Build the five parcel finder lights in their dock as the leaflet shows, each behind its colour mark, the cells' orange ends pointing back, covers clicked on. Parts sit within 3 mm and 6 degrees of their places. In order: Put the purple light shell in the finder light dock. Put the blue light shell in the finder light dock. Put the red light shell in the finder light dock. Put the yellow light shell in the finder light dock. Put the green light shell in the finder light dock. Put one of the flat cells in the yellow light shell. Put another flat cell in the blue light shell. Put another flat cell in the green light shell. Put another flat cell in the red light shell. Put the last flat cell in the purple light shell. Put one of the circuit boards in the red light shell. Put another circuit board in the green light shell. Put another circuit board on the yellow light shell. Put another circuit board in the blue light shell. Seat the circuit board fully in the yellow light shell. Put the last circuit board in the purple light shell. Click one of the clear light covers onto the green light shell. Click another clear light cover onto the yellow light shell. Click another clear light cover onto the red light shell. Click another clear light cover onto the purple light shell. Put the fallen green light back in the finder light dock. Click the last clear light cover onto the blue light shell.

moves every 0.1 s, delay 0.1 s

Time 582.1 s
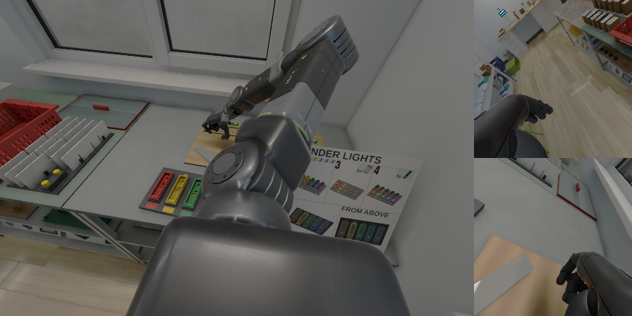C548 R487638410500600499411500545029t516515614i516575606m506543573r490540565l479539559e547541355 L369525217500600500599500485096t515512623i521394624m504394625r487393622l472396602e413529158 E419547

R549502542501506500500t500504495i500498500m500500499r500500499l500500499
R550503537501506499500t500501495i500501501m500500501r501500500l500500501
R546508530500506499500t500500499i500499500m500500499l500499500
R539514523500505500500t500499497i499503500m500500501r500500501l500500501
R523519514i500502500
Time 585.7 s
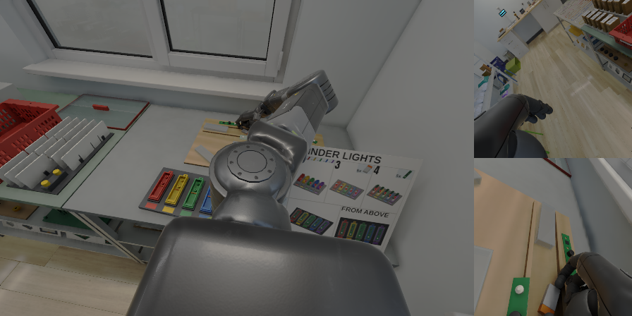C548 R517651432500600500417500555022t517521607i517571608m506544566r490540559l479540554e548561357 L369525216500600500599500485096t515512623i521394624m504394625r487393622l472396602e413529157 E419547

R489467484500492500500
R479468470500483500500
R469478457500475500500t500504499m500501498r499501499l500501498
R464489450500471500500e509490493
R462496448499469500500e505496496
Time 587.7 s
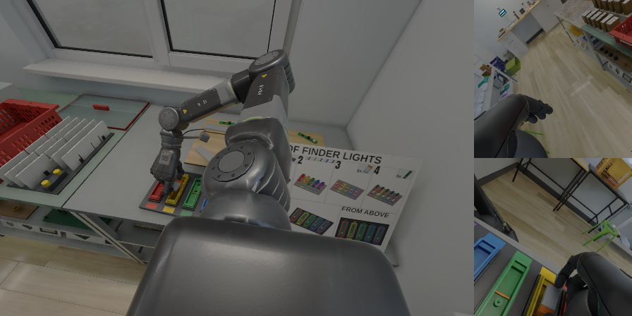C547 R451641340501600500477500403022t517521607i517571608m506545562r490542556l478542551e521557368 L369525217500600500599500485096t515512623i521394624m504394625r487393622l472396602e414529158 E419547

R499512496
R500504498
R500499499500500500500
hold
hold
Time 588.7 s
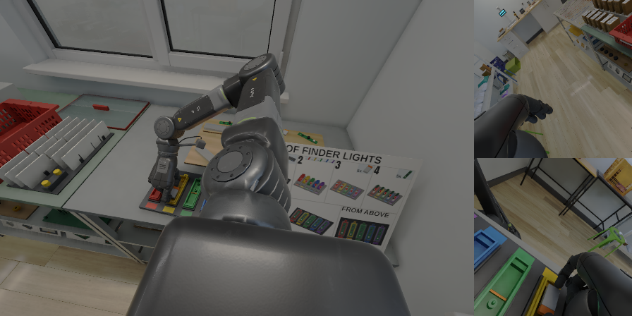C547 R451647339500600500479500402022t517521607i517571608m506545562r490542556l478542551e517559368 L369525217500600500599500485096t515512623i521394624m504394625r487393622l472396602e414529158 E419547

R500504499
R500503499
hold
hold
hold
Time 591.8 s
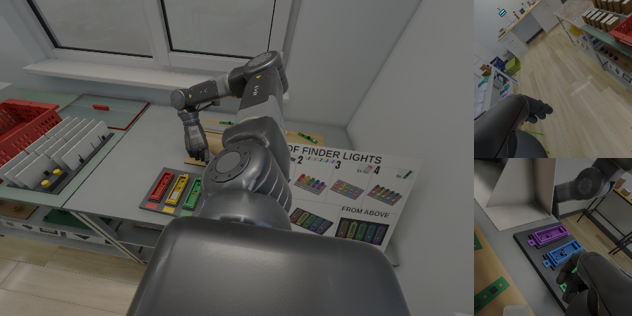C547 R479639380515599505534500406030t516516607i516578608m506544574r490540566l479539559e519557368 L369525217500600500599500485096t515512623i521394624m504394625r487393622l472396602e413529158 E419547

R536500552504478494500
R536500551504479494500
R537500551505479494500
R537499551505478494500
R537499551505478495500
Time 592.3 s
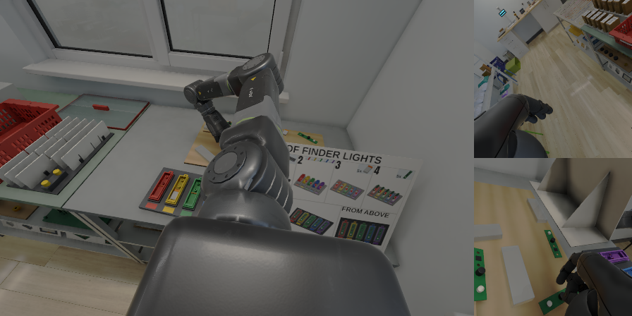C548 R498639407520596517566500425030t516516607i516578608m506544574r490540566l479539559e517559368 L369525216500600500599500485096t515512623i521394624m504394625r487393622l472396602e413529158 E419547

R537500551506479495500
R538500552506479496500
R537501551506478496500
R534506547506480497500
R529513540506483497500
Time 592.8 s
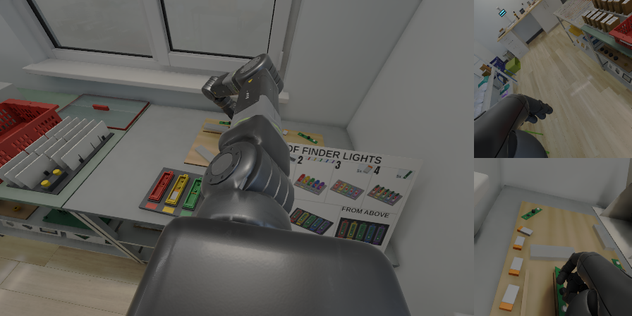C548 R518641436517593534589500455030t516516607i516578608m506544574r490540566l479539559e515560368 L368525216500600500599500485096t515512623i521394624m504394625r487393622l472396602e413529157 E419547

R520518528504488498500
R511521515503493499500
R504516506502496499500
R501508501
hold
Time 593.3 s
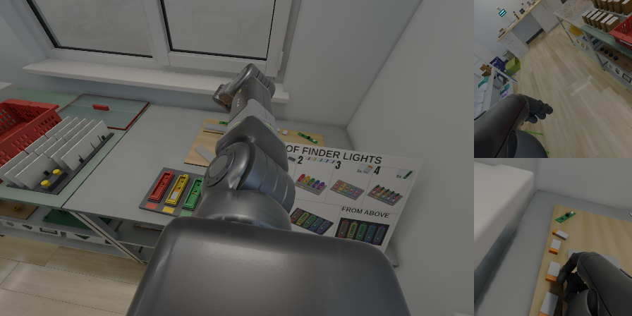C548 R522649442515591538593500464030t516516607i516578608m506544574r490540566l479539559e511566368 L368525216500600500599500485096t515512623i521394624m504394625r487393622l472396602e413529157 E419547

hold
hold
R499500499
R498501499500501501500
R499504499
R500506499
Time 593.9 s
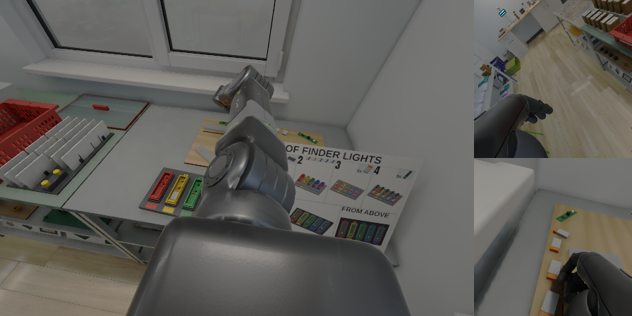C548 R522650442514591538593500463030t516516607i516578608m506544574r490540566l479539559e510567368 L368525216500600500599500485096t515512623i521394624m504394625r487393622l472396602e413529157 E419547

R500507499
R500506499
R500504498
R500502498
hold
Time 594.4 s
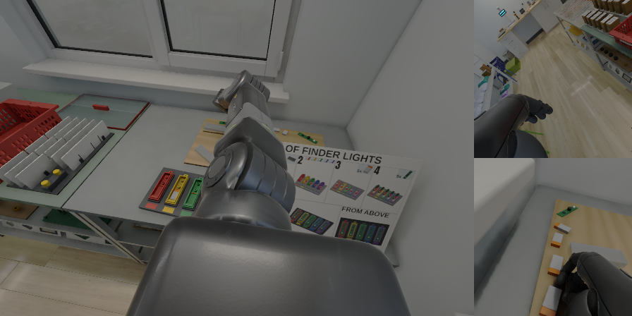C548 R522653442514591538593500463030t516516607i516578608m506544574r490540566l479539559e509569368 L368525216500600500599500485096t515512623i521394624m504394625r487393622l472396602e413529157 E419547

hold
R500498499
Rt500504499i500495500
hold
Rt501505500i501495500
Rt501504500i501495500
Ri501495500
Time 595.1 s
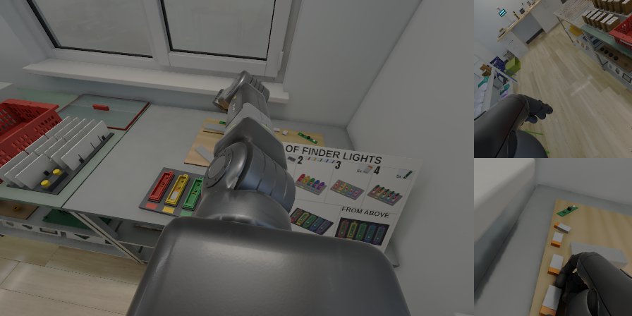C548 R522653442514591538593500463023t516520607i517572608m506544574r490540566l479539559e508570368 L368525216500600500599500485096t515512623i521394624m504394625r487393622l472396602e413529157 E419547

Rt500499500i500499500
Rt499501499i500497498m500500498r500500498l500500499
Rt499502499m500500497r500500497l500500497
Rt500505499i500496499m500500497
Ri501495499m500500497r500500497l500500498
Rm500500497r500500497l501501498
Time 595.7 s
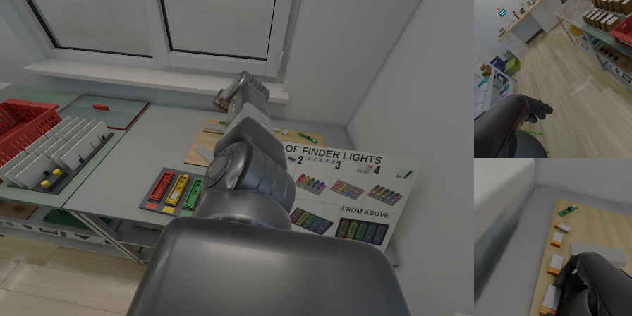C548 R522653442514591538593500463022t516521607i517571608m506544571r490540563l479539556e508570368 L368525216500600500599500485096t515512623i521394624m504394625r487393622l472396602e413529157 E419547

Rt500502499i500497499m500500497l501501498
Rm500500497r500501498l500501498
R500497499
R500485499m501500500
R499472496500501500500
R494465481500506500500
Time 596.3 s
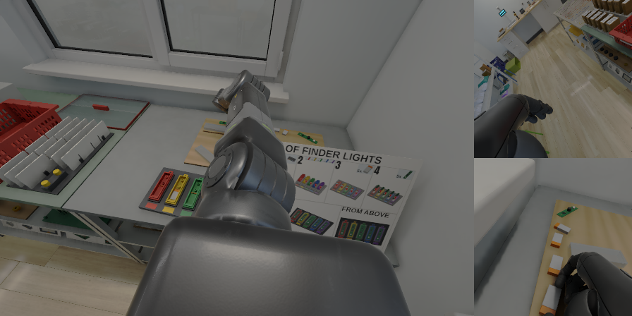C548 R522650442515591538593500463022t517521607i517571608m507544567r490541560l479541554e512565368 L369525216500600500599500485096t515512623i521394624m504394625r487393622l472396602e413529157 E419547

R487468464500513500500
R481478450500519500500
R477490442500522500500t500503499i501496499m499500499
R476497438500523499500i501495499r500501499
R476499437499523499500t500504499m500501498r500501498l500500499
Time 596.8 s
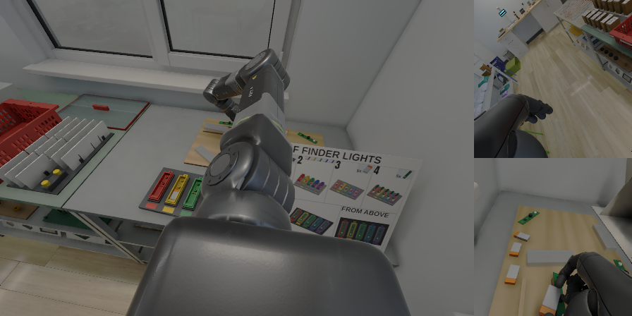C548 R512639417526591532577501436022t517521607i517571608m506544567r490541560l479541554e520555367 L368525216500600500599500485096t515512623i521394624m504394625r487393622l472396602e413529158 E419547

R476499437499524500500i501494498m500501498l500501498
R475500436499525500500m500500497r499501497
R476500436499525500500m500500497l500501498
R477500437499524500500
R477499437499524500500e505500499
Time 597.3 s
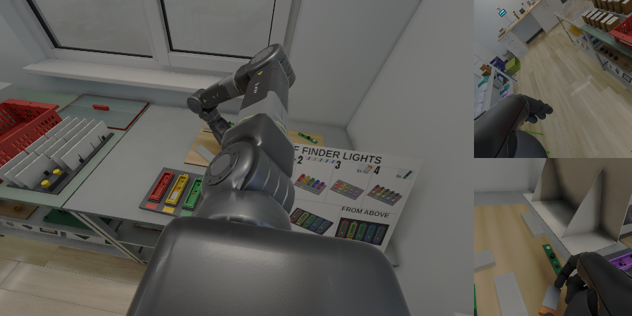C548 R502639388536591521549501413022t517521607i517571608m506544563r490543557l478542551e523553367 L369525216500600500599500485096t515512623i521394624m504394625r487393622l472396602e413529158 E419547

R477500437499524500500e505501499
R476500437499524501500
R476500437499524501500
R476499437499525500500
R477500438499525500500
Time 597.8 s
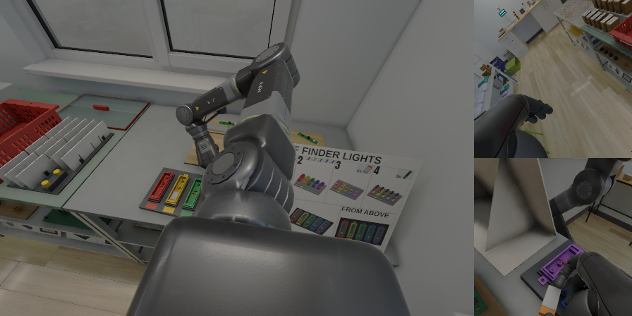C547 R490639356540591505510501400022t517521607i517571608m507545563r490543556l478542551e525552366 L368525217500600500599500485096t515512623i521394624m504394625r487393622l472396602e413529158 E419547

R480502444499522500500
R483504451499519500500
R488511467499513501500
R494517483499507501500
R498513494
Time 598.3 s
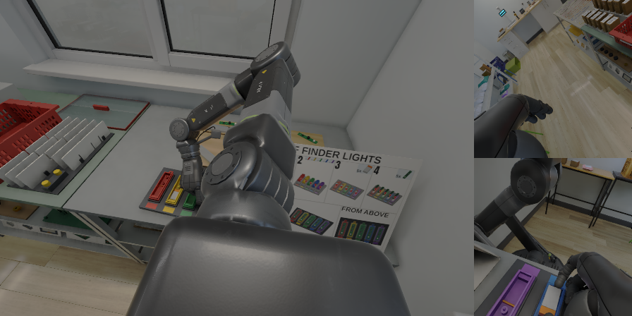C547 R481642333540591492480500402022t517521607i517571608m507545563r490543556l478542551e523553367 L368525217500600500599500485096t515512623i521394624m504394625r487393622l472396602e413529158 E419547

R499505498500501500500t500504498i500495499
Rt500502498i500497499m500500501r500500501l501499501
Rm500500503r500499502l501499502
Rt500502499m500500504r500499503
R500501499l500499502
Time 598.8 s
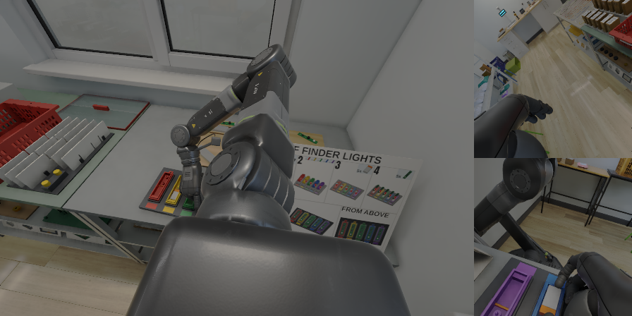C547 R481645332540591491478500402022t517521606i517572608m507544565r490542558l479541552e522554367 L368525217500600500599500485096t515512623i521394624m504394625r487393622l472396602e413529158 E419547

R500505500
R500507500
R500507500
R500505499
R500503499
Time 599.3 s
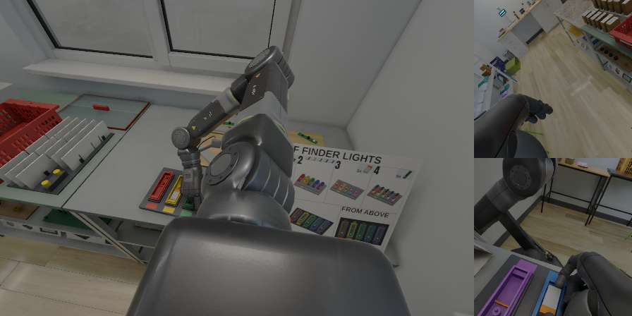C547 R481648333540591491478500402022t517521607i517572608m507545567r490541560l478540554e521555368 L368525217500600500599500485096t515512623i521394624m504394625r487393622l472396602e413529158 E419547

Rm500499501r500500501l501500501
R500500499
hold
hold
Rt499501500i500498500
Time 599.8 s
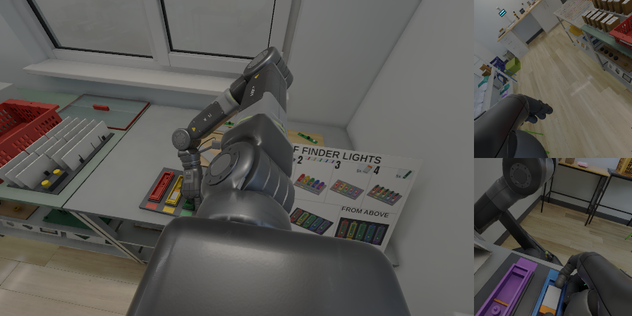C547 R481649333540591491478500402022t517521607i517571608m507544568r490541561l479540555e521555368 L368525217500600500599500485096t515512623i521394624m504394625r487393622l472396602e413529158 E419547

Rt500501500i500500501
Rt500499500i500501500
Rt500498500i500502500
Rt500497500i500503500
Rt500498500
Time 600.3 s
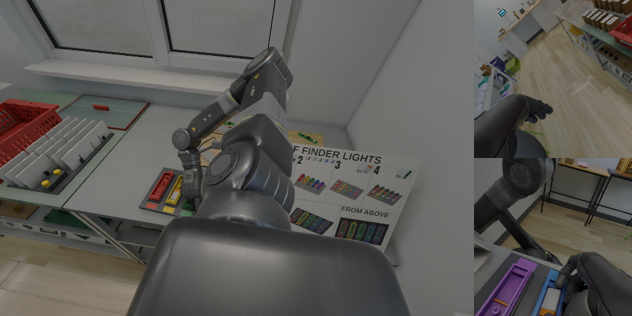C547 R481649333540591491478500402024t517519607i517572607m507544568r490541561l479540555e521555368 L368525217500600500599500485096t515512623i521394624m504394625r487393622l472396602e413529158 E419547

Ri499503501
Ri499503501
R500492499t500498500i499507501
R500479499i499508501
R505473510500496500500m500500501r500500501
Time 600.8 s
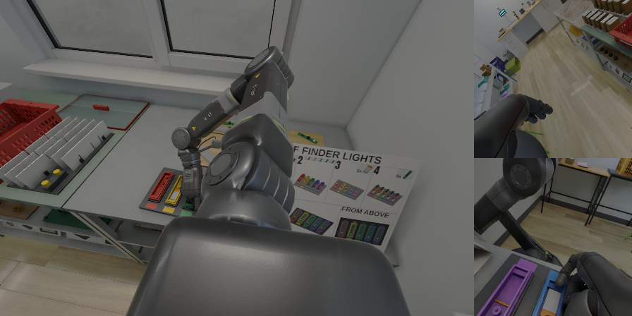C548 R481645332540591491478500402029t517517607i516578608m507544568r490541561l479540555e522554367 L368525217500600500599500485096t515512623i521394624m504394625r487393622l472396602e413529158 E419547

R516478529500488500500t499499500i500500499m500500503r500500502l500500502e514492496
R525488546500481500500t499500500i500498499m500500505l500499503e510496497
R530495554500477500500r500500502e506497498
R531498558500476499500m500500503r500500502l501499503e503497499
R531499559500475499500r500500502e500499500
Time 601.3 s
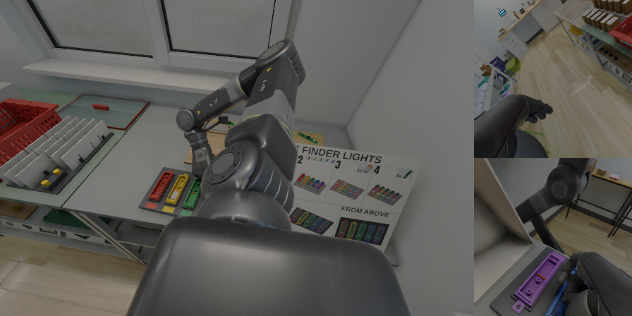C548 R495639358540592505513499401030t516516607i516578607m507543573r490541564l479539559e527550366 L369525217500600500599500485096t515512623i521394624m504394625r487393622l472396602e413529158 E419547

R531499558501475499500e500499500
R532500558501475499500m500500501r500499501
R533500558501475500500r500499501
R533499558501475500500
R533499559501475499500
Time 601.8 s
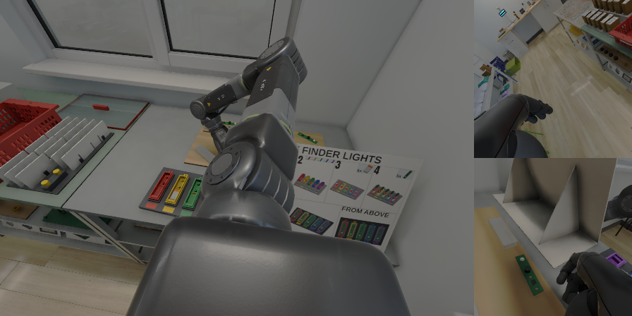C548 R509639386534592520550500413029t516516607i516578607m507543574r490540565l479539560e527549365 L369525217500600500599500485096t515512623i521394624m504394625r487393622l472396602e413529158 E419547

R533499559501474499500
R533499559501474499500
R533499559501475500500e501501500
R533499560501475500500e500504501
R532500559501475500500
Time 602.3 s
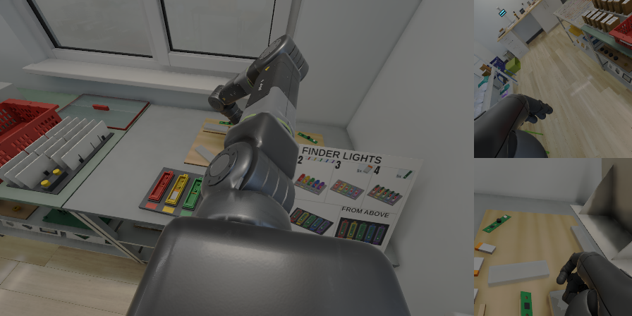C548 R526639417523592533582500443029t516516607i516578607m507543574r490540566l479539560e527549365 L369525216500600500599500485096t515512623i521394624m504394625r487393622l472396602e413529158 E419547

R530504555501476499500
R527511548501479499500
R519518535501484500500
R510521520501491500500
R503517507501496500500
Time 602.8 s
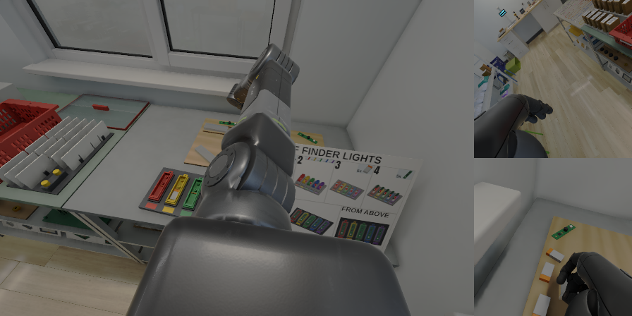C548 R537646438512592538595500470029t516516607i516578607m507543574r490540566l479539560e522555367 L368525216500600500599500485096t515512623i521394624m504394625r487393622l472396602e413529157 E419547

R500509501
hold
hold
hold
hold
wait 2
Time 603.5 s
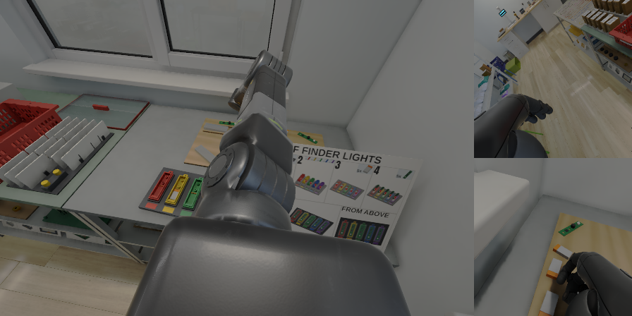C548 R537649439512591539596500471029t516516607i516578607m507543574r490540566l479539560e520557367 L368525216500600500599500485096t515512623i521394624m504394625r487393622l472396602e413529157 E419547

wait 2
R499503499
R499507499
R500509499
R501507499
R500504499
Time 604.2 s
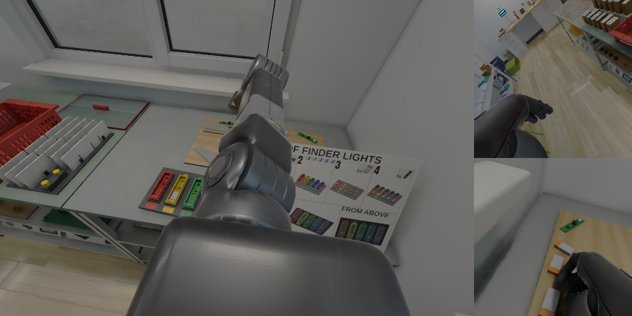C548 R537652439512591539596500471029t516516607i516578607m507543574r490540565l479539560e518559368 L369525216500600500599500485096t515512623i521394624m504394625r487393622l472396602e413529158 E419547

R499504499500500500500t500504499i500497500r500500501
Rt501506499i501495500
hold
Rt501503500i501495500
Ri500495500
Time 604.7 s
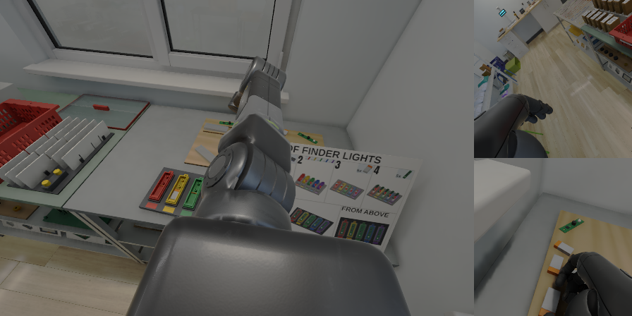C547 R538652439513592538596499471021t517522606i517573607m507543574r490540566l479539560e518560368 L369525217500600500599500485096t515512623i521394624m504394625r487393622l472396602e413529158 E419547

Rt500501500i500495500
Rt499496500i500495500
Ri500495500
Ri501495500
Ri501495500
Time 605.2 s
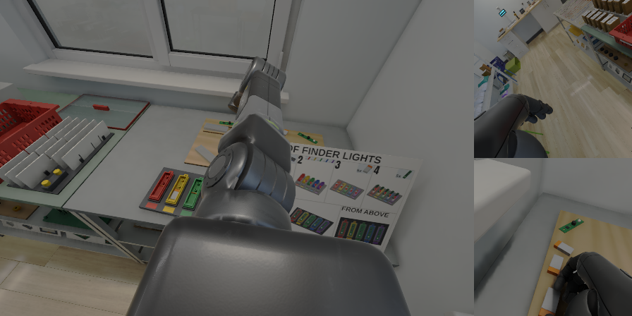C547 R538652439513592538596499471020t516519606i518565608m507543574r490540566l479539560e517560368 L369525217500600500599500485096t515512623i521394624m504394625r487393622l472396602e413529158 E419547

Ri500495500
Ri500495500
Ri500495500
Ri500495500
Ri500495500
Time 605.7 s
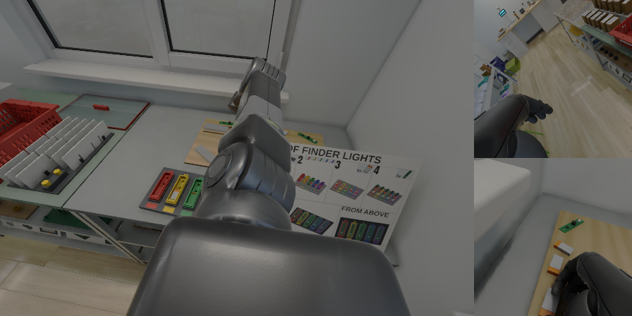C547 R538652439513592538596499471017t516519606i518557608m507543574r490540566l479539560e517560368 L369525217500600500599500485096t515512623i521394624m504394625r487393622l472396602e413529158 E419547

Ri500495500
Ri501495500
Rt500502500i500499499m500500499r500501500
Rt501506499i501497497m500500497r500501498l500500498
Rt501506499i501497498r500500497l501500497
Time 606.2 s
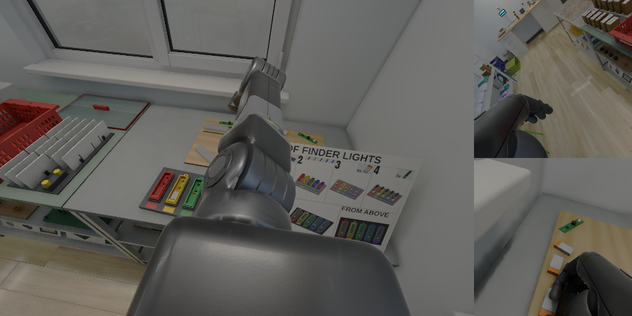C547 R538652439513592538596499471010t516522606i520551606m507543572r490540564l479539559e517560368 L369525217500600500599500485096t515512623i521394624m504394625r487393622l472396602e413529158 E419547

Rt501505499m500500497r500500497
R498503499t500503500i500497500m500500497r500500497l501501497
Rt500503500i500497500m500500497r500500497l500500497
Rt500504500m500500497r500500497l500500498
Rt500504499m500500497r500501497l500500498
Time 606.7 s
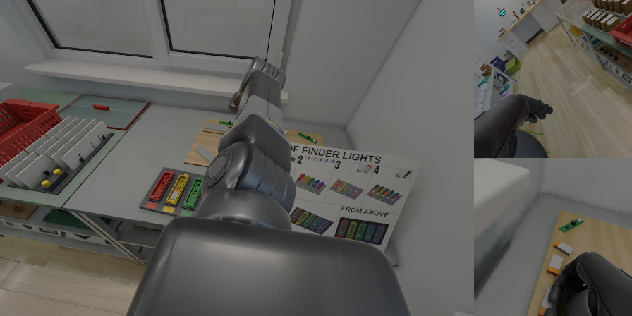C547 R537653439513592538596499471003t517528605i520547606m507543568r490540560l479539554e517560368 L369525217500600500599500485096t515512623i521394624m504394625r487393622l472396602e413529158 E419547

Rt501504499i500499499m500500497r500501497l500501498
Rt500503500m500500497
Rm500500497r500501498l500501498
Rt500502500
Rm500501498r500501499l500501499
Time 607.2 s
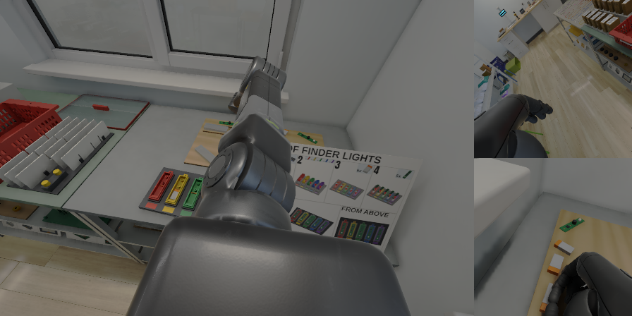C547 R537653439512591539596499471000t518533604i520546605m507544564r490541557l478541552e517560368 L369525217500600500599500485096t515512623i521394624m504394625r487393622l472396602e413529158 E419547

Rr500502499l500501499
Rt500501500
Rt500498501i500502501m500500501r500501501l501500501
Rm500500502r500499502l501499502
hold
